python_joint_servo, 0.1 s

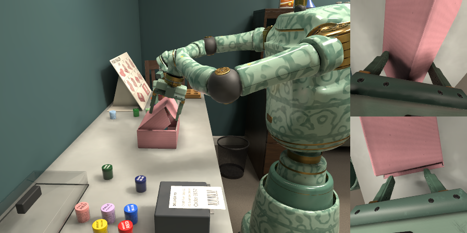R joints 93 34 -94 83 120 -75 -22, 565 -118 860, 2 37 -93, 100 -4 0, 70. L joints 82 14 -76 88 94 -114 15, 562 29 888, 28 0 -96, -96 2 -28, 90. Torso joints 266. Base. Camera 493 957 1207, 3 -94 -33, -100 -3 -1
right.servo_j([1.618, 0.597, -1.648, 1.451, 2.100, -1.307, -0.381])
right.gripper.move(0.070)
left.servo_j([1.436, 0.242, -1.318, 1.532, 1.638, -1.987, 0.259])
left.gripper.move(0.090)
torso.move(0.266)
base.move(0.000, 0.000, 0.000)

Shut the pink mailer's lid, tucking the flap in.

right.servo_j([1.617, 0.591, -1.650, 1.441, 2.104, -1.311, -0.383])
left.servo_j([1.432, 0.223, -1.310, 1.457, 1.694, -1.989, 0.220])
left.gripper.move(0.084)
